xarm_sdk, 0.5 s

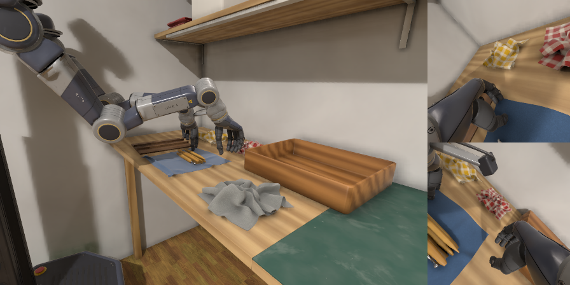R 625 -213 828, 0 1 -100, 94 35 0, 30, tips 15 24 125, 21 69 125, 4 69 125, -13 70 122, -28 72 109. L 603 38 775, 1 1 -100, -50 -86 -1, 31, tips 15 -24 125, 24 -69 126, 6 -69 125, -10 -40 66, -21 -39 60. Base. Camera 226 -892 1070, 44 86 -27, 89 -46 1
right.set_servo_cartesian([624.9, -212.5, 827.5, 179.8, -0.3, 110.5])
right.set_gripper_position(266)
right.move_thumb(15.0, 24.1, 124.7)
right.move_index(20.9, 69.3, 125.2)
right.move_middle(4.0, 69.1, 125.1)
right.move_ring(-12.8, 69.7, 121.8)
right.move_little(-27.7, 72.2, 109.4)
left.set_servo_cartesian([603.0, 37.9, 775.3, -179.3, -0.4, -30.1])
left.set_gripper_position(270)
left.move_thumb(15.4, -23.9, 124.7)
left.move_index(23.6, -69.4, 125.5)
left.move_middle(6.0, -69.4, 125.5)
left.move_ring(-9.9, -40.3, 65.9)
left.move_little(-21.4, -39.4, 59.6)
base.move(0.0, 0.0, 0.0)

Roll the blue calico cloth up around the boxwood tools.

right.set_servo_cartesian([625.9, -212.3, 827.6, 179.9, -0.3, 110.5])
right.set_gripper_position(265)
right.move_thumb(15.2, 24.0, 124.2)
right.move_index(20.6, 69.3, 124.9)
right.move_middle(4.0, 68.3, 125.0)
right.move_ring(-12.8, 69.6, 121.8)
right.move_little(-27.7, 72.4, 109.4)
left.set_servo_cartesian([601.8, 36.0, 775.3, -179.2, -0.3, -30.1])
left.set_gripper_position(174)
left.move_thumb(14.8, -29.5, 124.2)
left.move_index(23.6, -62.4, 125.5)
left.move_middle(6.0, -62.9, 125.5)
left.move_ring(-9.9, -40.0, 65.7)
left.move_little(-21.3, -39.3, 59.2)
